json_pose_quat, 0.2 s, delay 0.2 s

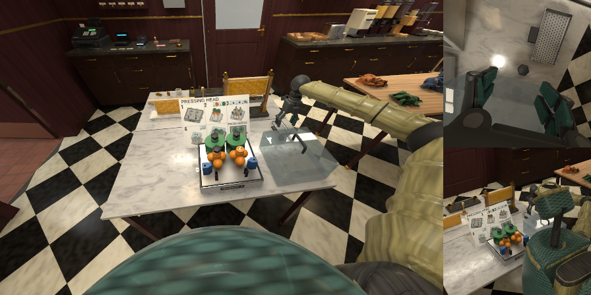R 807 -458 150, 0 1 -100, 3 -100 -1, 82. Base. Camera 129 -9 696, 68 -7 -73, -10 -100 0
{"arm": {"position": [0.807, -0.458, 0.150], "rotation": [0.005, -1.000, -0.015, 0.001], "gripper": 0.082}, "base": [0.000, 0.000, 0.000]}

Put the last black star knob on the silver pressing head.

{"arm": {"position": [0.814, -0.477, 0.084], "rotation": [0.001, -0.999, -0.038, 0.000]}}
